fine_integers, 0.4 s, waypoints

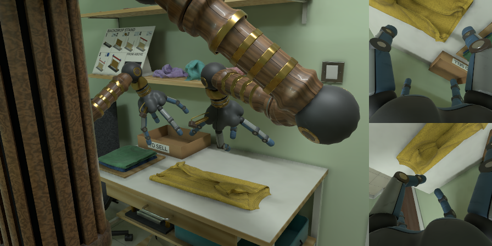R 491 -197 239, 46 8 -88, 87 14 47, 38, tips 0 -29 179, 146 0 158, 0 29 179, -146 0 157. L 550 147 228, 46 -20 -87, -80 34 -50, 195, tips 0 107 180, 111 0 179, 0 -108 180, -110 0 178. Base. Camera -436 -726 617, 75 59 -28, 61 -79 -4
49050,-19703,23895,17990,21145,5303,3827,0,-2876,17895,14602,2,15754,-31,2910,17899,-14583,5,15749,55010,14724,22828,-15354,23253,-6228,19527,0,10725,18023,11050,-5,17870,-27,-10762,17960,-11017,17,17845,0,0,0

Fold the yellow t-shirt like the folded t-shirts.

49040,-19702,23922,17989,21145,5303,4285,0,-3378,18044,14418,2,15890,-31,3366,18048,-14398,5,15886,55003,14725,22860,-15353,23252,-6229,19540,0,11029,17891,10994,-4,17901,-28,-10987,17867,-11001,15,17880,-7,4,-5
